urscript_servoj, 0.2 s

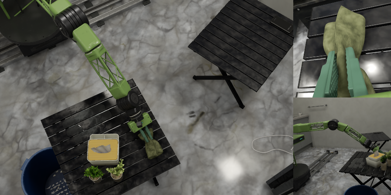R joints -11 82 47 54 -7 130, 1314 214 522, 82 5 -57, 6 -100 0, 14. Torso joints 489. Camera 1805 -63 2257, -37 20 -91, 50 87 -1
servoj([-0.1889, 1.4364, 0.8215, 0.9454, -0.1289, 2.2767])
rq_move(220)
set_torso([0.489])

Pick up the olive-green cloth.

servoj([-0.1889, 1.4012, 0.8548, 0.9507, -0.1276, 2.2709])
rq_move(235)
